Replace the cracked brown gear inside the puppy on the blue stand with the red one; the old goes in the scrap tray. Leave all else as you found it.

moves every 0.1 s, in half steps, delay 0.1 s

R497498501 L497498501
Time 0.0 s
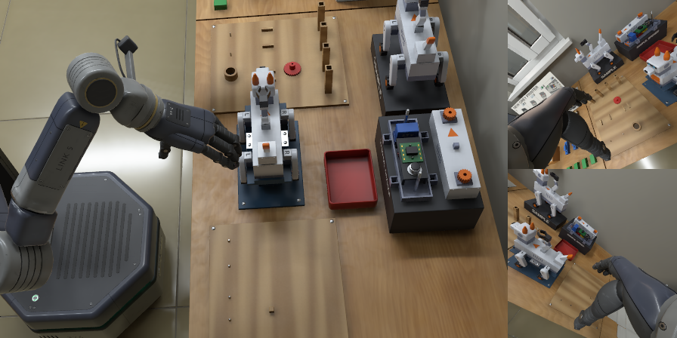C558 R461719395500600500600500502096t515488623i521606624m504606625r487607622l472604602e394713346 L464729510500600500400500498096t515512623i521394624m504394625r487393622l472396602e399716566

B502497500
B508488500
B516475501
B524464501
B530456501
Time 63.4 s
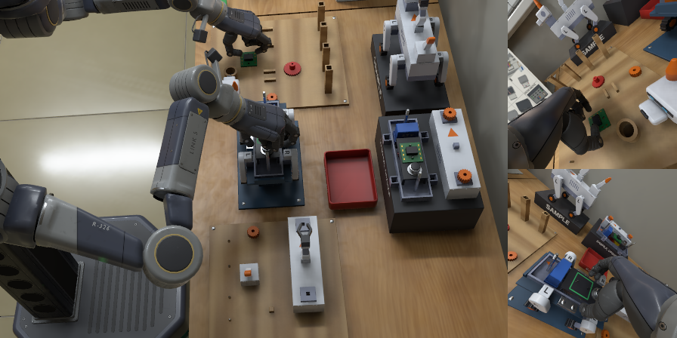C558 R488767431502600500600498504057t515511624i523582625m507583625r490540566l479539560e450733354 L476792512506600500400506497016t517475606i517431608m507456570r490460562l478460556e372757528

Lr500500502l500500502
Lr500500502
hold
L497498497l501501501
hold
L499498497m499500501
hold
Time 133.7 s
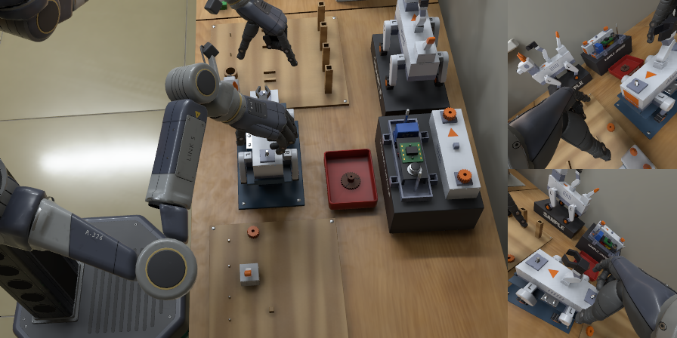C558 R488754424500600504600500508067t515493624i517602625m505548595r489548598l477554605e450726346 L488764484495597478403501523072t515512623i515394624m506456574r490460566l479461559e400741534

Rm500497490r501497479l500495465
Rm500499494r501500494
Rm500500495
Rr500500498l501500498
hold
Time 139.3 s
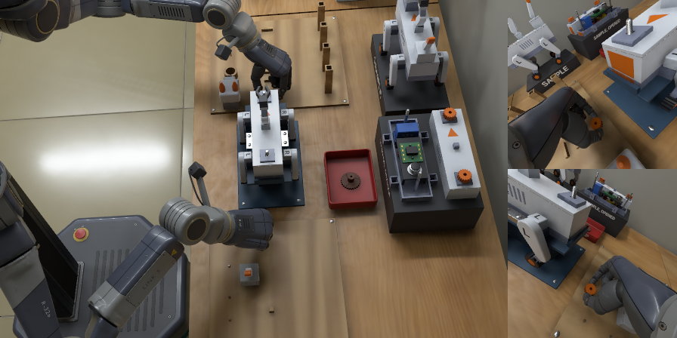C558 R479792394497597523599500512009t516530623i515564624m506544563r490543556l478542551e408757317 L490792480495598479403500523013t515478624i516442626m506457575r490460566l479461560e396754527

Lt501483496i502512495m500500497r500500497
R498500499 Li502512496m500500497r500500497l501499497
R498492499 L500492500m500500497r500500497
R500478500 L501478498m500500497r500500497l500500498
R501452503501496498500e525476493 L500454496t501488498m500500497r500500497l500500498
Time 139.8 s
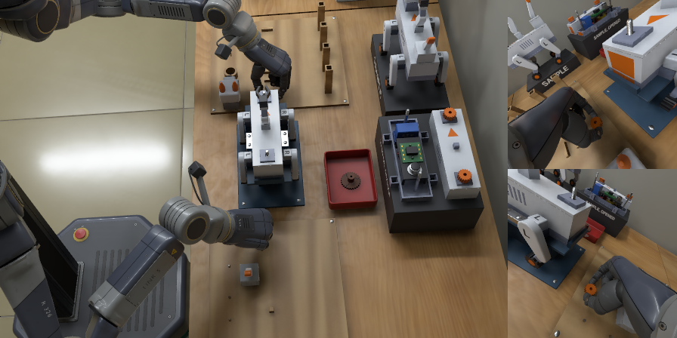C558 R479791394497597522599501512009t515530623i515564624m506544563r490543556l478542551e408757316 L490791480495598479403499523011t515475624i516442626m506456570r490460561l479460555e396754527

R500430509501494498500e540462489 L497430492t501493499i501508497m500500497l500500498
R505412519500492500500 L494412480t501494499i501507498m500500497r500499498l500499498e527458518
R510400531500490500500 L495400467i500506498m500500497e537452516
R514400541500490500500 L495400456m500499498r499499499e545450511
R517406551500490500500 L492404448t501491498i501508497r499499499e552450506
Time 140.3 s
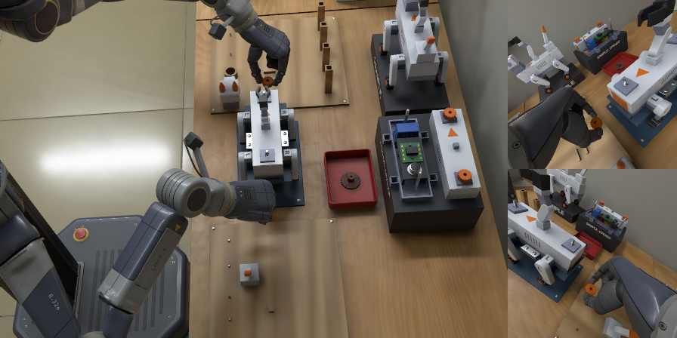C558 R481770399496597522598500519009t515530623i515564624m506544563r490543556l478542551e420747316 L489770475495598479403500523012t516476624i516442626m506456565r490459558l479459553e402745531

R521412562500488500500 L490410439t501492499e556452496
R523422567500490500500 L491422432i501507498e557454490
R521444562500492500500 L491444437t501493499r500499500e550462487
R517468551500494500500 L492468448i501506498
R510496533501496498500 L495496467i501507498
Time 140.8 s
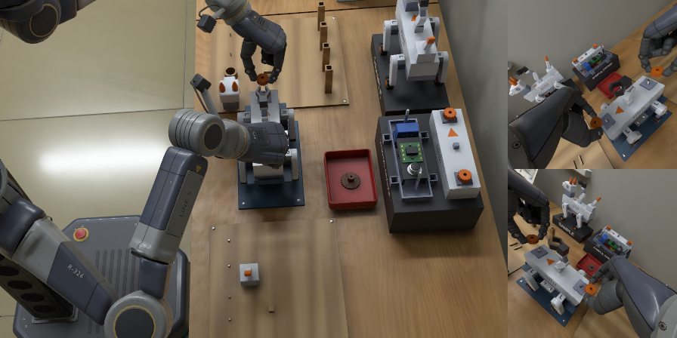C558 R487750416493597521596501527009t515530623i515564624m506544563r490543556l478542551e440731327 L487750459495598479403500523013t516476625i516442626m506455564r490458558l478459552e416733530

R502516514 L497514483t500493499
R498516504 L497514492498500499500m500500501
hold
R498500499
hold
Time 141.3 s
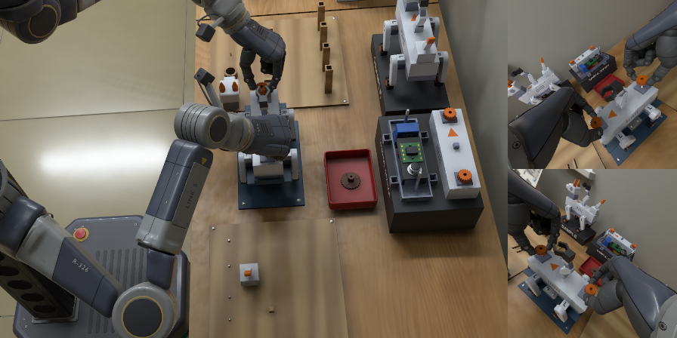C558 R488752419494597522596500529009t515530623i515564624m506544563r490543556l478542551e442732331 L487752455495597478403500523013t516476625i516442626m506455565r490458558l478459552e418733528

L498500499
R496506498502498501500 L501508498502500501500
R496514498 L505514498504500502500
R496518498 L503516499504500502500
R496516498 L500516500
R498508499
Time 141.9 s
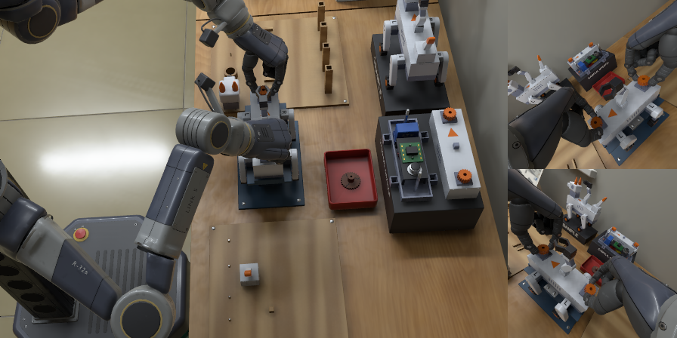C558 R488755419493597522596500530009t515530623i515564624m506544563r490543556l478542551e441734330 L488755455494598480403499523013t516476625i516442626m506455565r490458558l478459552e419734528

hold
R498500499
hold
Rt500508498i502491498 Lt500495499i501506498
Rt500503499i501497499 Lt500498500i500502500
Rt500499500i500501500 Lt500501500i500499500
Rt500498500i499502500 Lt500502500i500498500
L498500499t500503500i500497500
Ri500501500 Lt500504500i499496500
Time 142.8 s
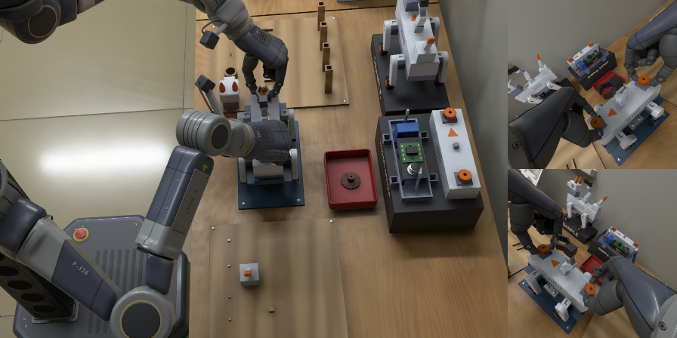C558 R488756419493597522596500529012t515528624i515566625m506544563r490543556l478542551e440735330 L488756455494598480403499523015t516478625i516439626m506455565r490458558l478459552e418735528

Lt500502500i499491500m500501503r500502503l500501502
Lt499498500m500501505r500501505
Lt500496500m500499504l500501505
Ri500499500 Lm500499503r500500504
R497498503 L498498504t500498500m500500502r500500502l501501504
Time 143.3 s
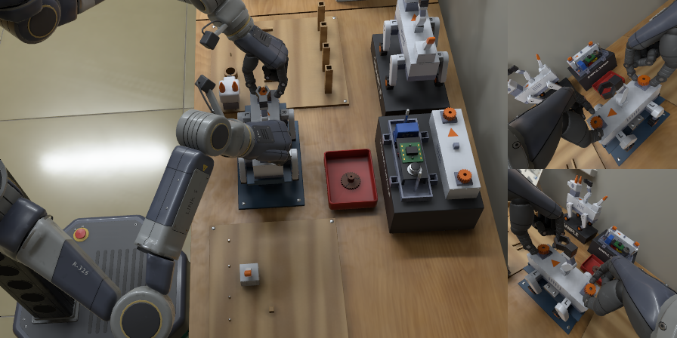C558 R488756419493597522596500529013t515528624i515566625m506544563r490543556l478542551e440735330 L488756455494598480403499523019t515477625i515430626m506455570r490459562l478460556e418735528

R493498521 L499500526498500499500i500501499m500500502r500500502l501500502
R486498537 L498500545496500498500m500500502r500500502
R478500525498500499500t500498500i500501500m500499504r500498502l500499501 L486500537496500498500l500500501e466508518
R474498499i500502501m500499506r500497504l501498505 L475500513r500501501e476502514
R485498474t500497501i500503501m500501506r500498506l500499504e488500477 L473498482m500501501
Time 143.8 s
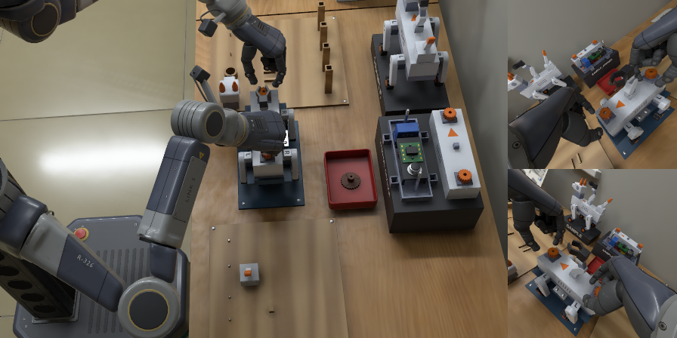C558 R485756424493597521596500529013t515527624i515566625m506544565r490541557l478541551e443734334 L486756462495597478403500523018t515476625i515431625m507456573r490459566l479461559e413736530

R499500458m500500504l501498504e481502468 L479498462
R501500452m500501504r500500503l501499504 L478498460m500501501
R498500451m500499504r500500502l501499504 L471500457i501502500
R497500448i499492498r500500502l500500502 L470500449i502507500
R502498457i499488498r500500502l500500501 L481500450i503514499
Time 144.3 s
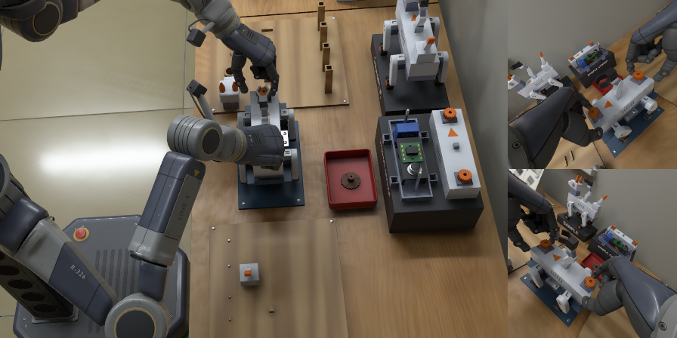C558 R485756415494597521596500530022t515524625i515578627m506544573r490540564l479539558e438735327 L482756455496597478402500522024t515476625i513418626m507457574r490460566l479461560e413737530

R531496490i500491499m500500501 L520498470i502515499
R558498521i500499500r500500501e530482531 L560500492i500503500
R546502540r500500501e532482536 L559502515i500499500
R513502545i500502500l500500501e525490533 L534500532i499497500
R496498544e520496533 L519496537
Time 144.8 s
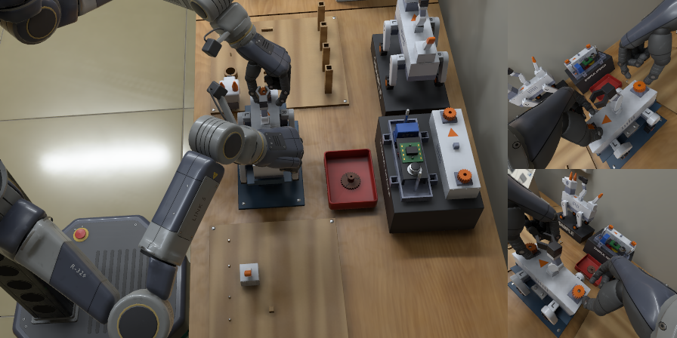C558 R493756416493597521596501530017t514523625i515568625m506543574r490540565l479539559e440734329 L490756451494597478403499523018t517477625i516432625m507457574r490460566l479461560e421735525

R495496546e520494533 L522496540t495497499
R495500550t510504500e519494532 L523498547t490494498
R486502551t516507500 L513498554t488489498
R458502530t522512500 L479498548t487482498
R442500492t516518499 L442500522t493484497e457510523
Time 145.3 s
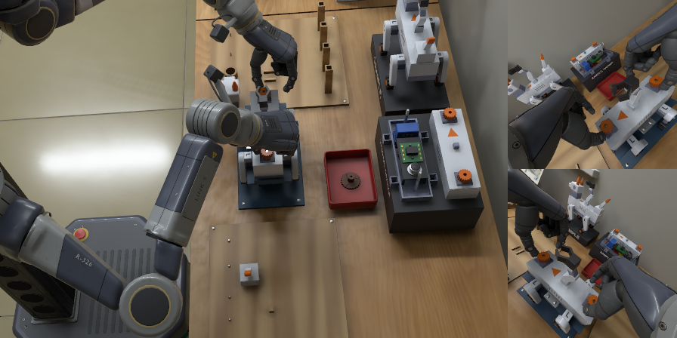C558 R490756425493597522595500530022t514519625i515569625m506543574r490540566l478539560e444732336 L492756460495598478403500522021t515480625i515431625m507457574r490460566l479461560e418735528

R454498460t501503500 L442498488t500498500e477504512
R481496450t495498500 L462494461t502503501e503500499
R496500450 L474498456t503504501e515500491
R500500452t496498501i499498500 L475500458e515498491
R498500449t498499501i498491499 L471500452i502508499
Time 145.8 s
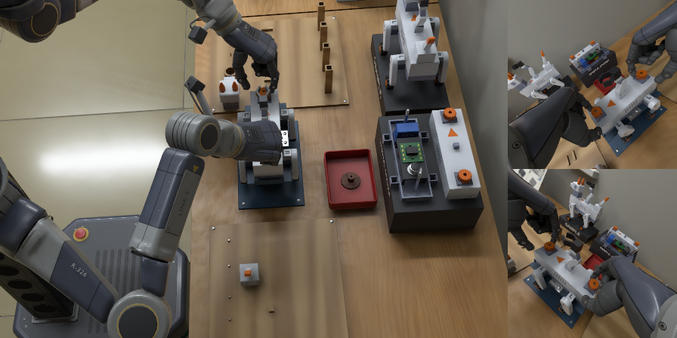C558 R484756418494597522595499530021t516525624i516579626m506543574r490540566l478539560e439735329 L483756458496598478402500521021t514475624i513421626m507457574r490460566l479461560e413737531

R502498457i500487499 L480498452i503514499
R531496490i501491499 L521498468i502516498
R560498522i500499500e530480531 L561500490i500504500
R548502541i500502500e532480536 L559502515i499499500
R513502545e525490533 L533500534i499497501
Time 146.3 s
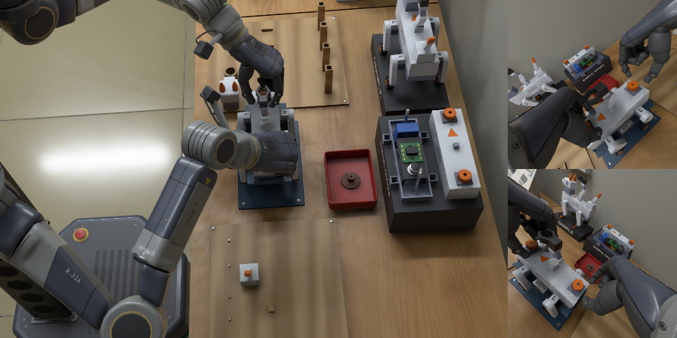C558 R492756414493597522596500529016t515524625i515567625m506543574r490540566l478539560e438734327 L488756449495598479403500523015t515476624i515433625m507457574r490460566l479461560e420735526

R496498544e521494531 L519498537
R495498546 L522496540i500499500
R495500550t510504500 L523498547t490495500
R484502550t516506500 L513498554t488491499
R456502531t523511500 L480498550t484484498
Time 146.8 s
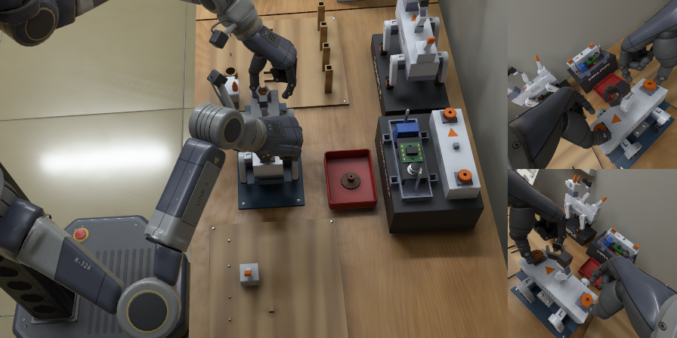C558 R492756422493598521596500529028t499513623i515569625m506543574r490540566l478539560e444732334 L492756456494597478403499523032t525491626i515431625m507457574r490460566l479461560e419735527

R440500497t521518499 L444500528t489480497e456510524
R455498463t503505500 L442498488t499496499e474506515
R483496449t495499501 L461496459t503502500
R497498448t493497501e477504463 L474498456t504504501
R498502451e478502466 L473500457
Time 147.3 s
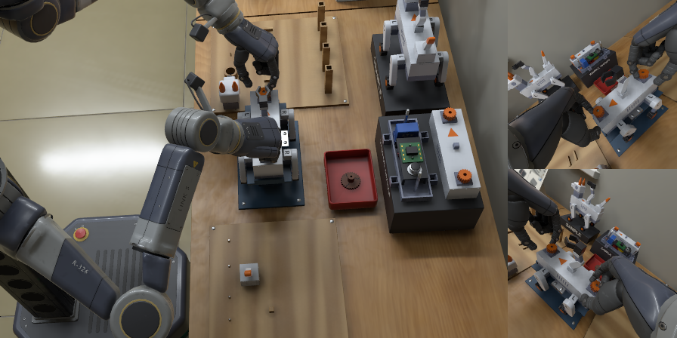C558 R483756420494597522595499530018t518526624i516574626m506543574r490540566l478539560e440735330 L483756459496598479402501521017t513474624i514427626m507457574r490460566l479461560e412737531

R498500451i498491499e477502468 L471500452i502508500
R503498460i499487499 L480500452i503514499
R531496490i500492499 L520498470i502515498
R558500521i501499500 L561500490t501500500i500503499
R546502540 L559502515i500498500
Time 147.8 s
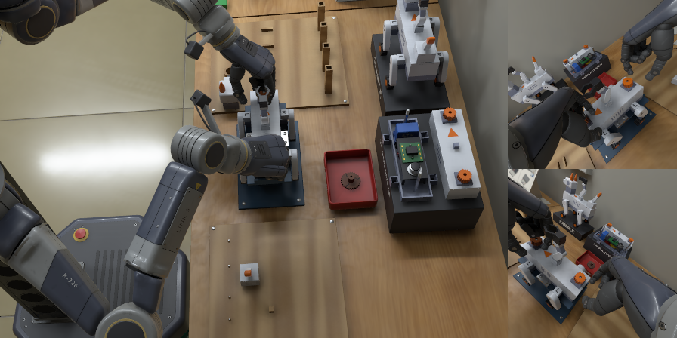C558 R488755411494597522596500529016t515525624i515567625m506543574r490540566l478539560e436735324 L484756449495598479403500523015t514475624i516434625m507457574r490460566l479461560e418736527

R515502546i500502500 L534500532i499497501e498494505
R498496545 L518496539e491492511
R495496546 L522496540t495498499
R493500550t510504500e519490530 L523498547t490495499
R490500552t516507500 L520498553
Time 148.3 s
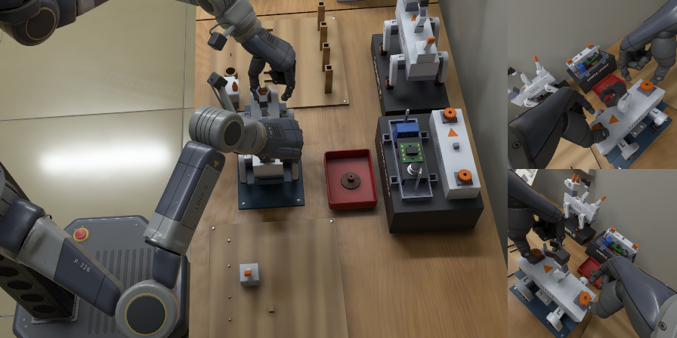C558 R493756420493598521596500529023t501518623i515569625m506543574r490540566l478539560e443733333 L492756454494597478403499524026t527485625i515431626m507457574r490460566l479461560e420735526

R491500544t522512501 L515498546t483485499
Rt517518499 Lt488479497
Rt501504500 L500498500t499495499
Rt495498500 Lt503501501
Lt504504501
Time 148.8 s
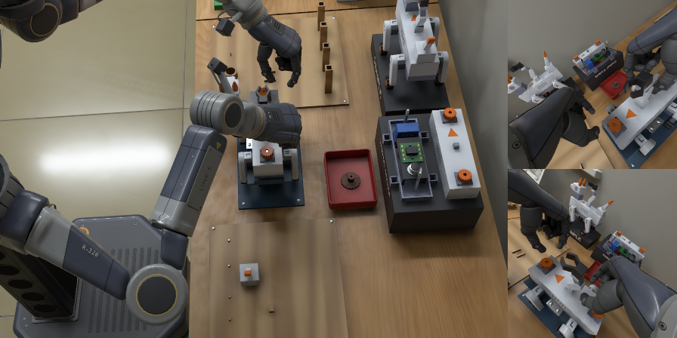C558 R492756428493597521596500530014t520527624i515569625m506543574r490540566l478539560e445732338 L495756462495597478403500523013t511472623i515431626m507457574r490460566l479461560e417735528

Rt497498500 L496498498
R497500501 Lt501501500
R496500498 L498502499
Rt499500500 L497500497
R497498497
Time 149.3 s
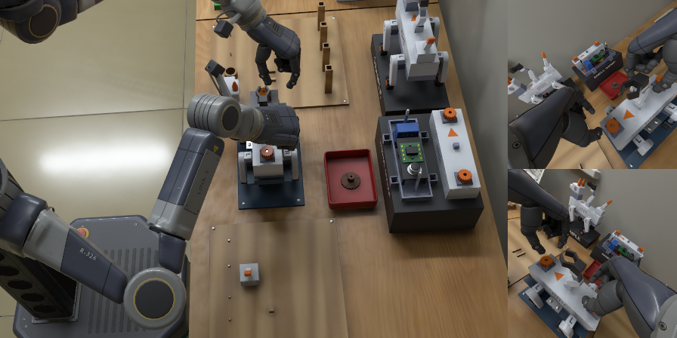C558 R492756427493597521596500529017t516525624i515569625m506543574r490540566l478539560e445732337 L494756461495597478403500523017t514475624i515431626m507457574r490460566l479461560e418735528

hold
hold
R463500484 L459500504
R435500469 L428500505
R450498460 L438498488e473510512
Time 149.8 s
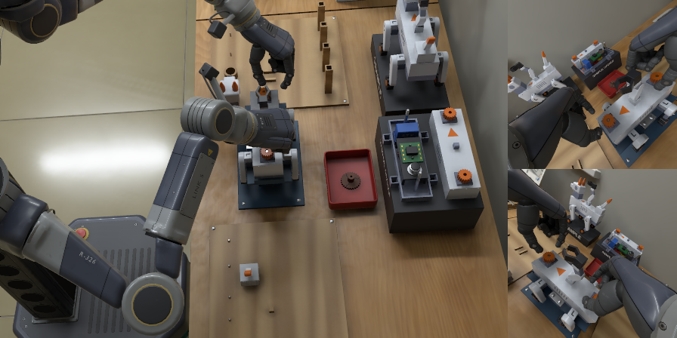C558 R487756424493597522596500529017t515525624i515569625m506543574r490540566l478539560e444733335 L489757461495597478403500523017t514475624i515431626m507457574r490460566l479461560e416736529

R484498458 L466498468e503498499
R501502454 L478500462e514496493
R502504446 L473502453
R505502439i497493499e476500465 L472500444i502509499
R508500447i498485498 L482500442i503516498
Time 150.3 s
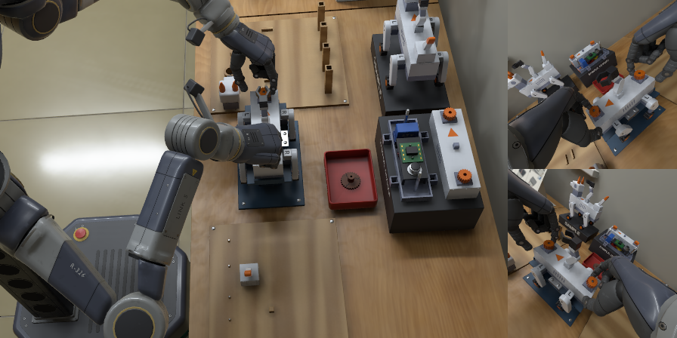C558 R484756415494597522595500530023t515525624i515582626m506543574r490540566l478539560e437736326 L482756456496597478402501521024t514475624i513417626m507457574r490460566l479461560e413737530

R532496486i500488498 L521498463i503518498
R560498527i500498500 L561498490i500503500
R548500545i500501501 L560502518i499498501
R515500546i500502501 L535502535i499497501
R497498542e522490529 L518498539i500498500e488494512
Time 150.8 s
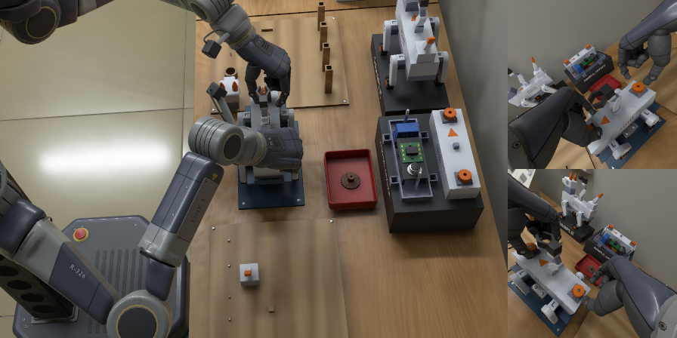C558 R493756416493597521596501530017t514524624i515569625m506543574r490540566l478539560e439734328 L490757450494597478403499523017t516476625i515432625m507457574r490460566l479461560e421736525

R496496544e522488529 L520496539
R493500550t509503501 L521496546t491496499
R483502549t515506501 L511498553t488493499
R455500528t521510501 L477498551t487488498
R440500493t517516499 L443500530t487481497
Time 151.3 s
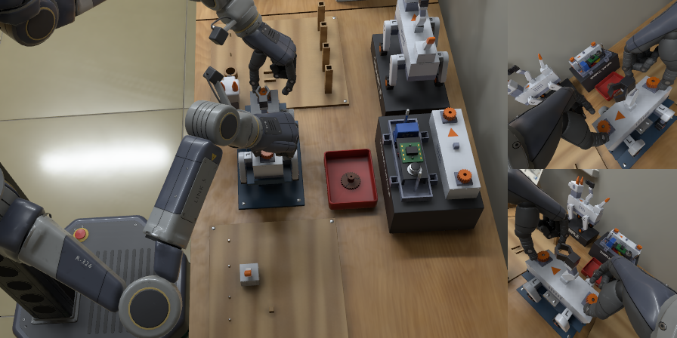C558 R490756425493597522595500530023t513519625i515569626m506543574r490540566l478539560e444732335 L492756459495598479403500522024t517483625i515431625m507457574r490460566l479461560e418735527

R453500462t501504500 L442498488t498495499
R483498449t495499500e477506463 L463496460t501501501e503498499
R497498448t494497500e477502463 L474498456t504503501
R499500447e474506465 L472500455
R499500447i499489498e476504470 L472500448t501501500i502509499
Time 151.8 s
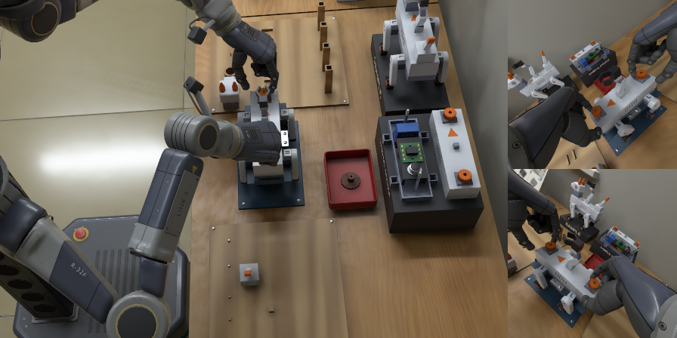C558 R484756417494597522595499530022t516525624i516581627m506543574r490540566l478539560e439735328 L482756458496598478402501521021t514475624i513420626m507457574r490460566l479461560e412737531

R503498458i500485498 L481498448i503516499
R533498490 L521498468i502516498
R561500525i500499500 L561500490i500502500
R547502543i500502500 L561502516i499498500
R516500544 L536500533i499496501
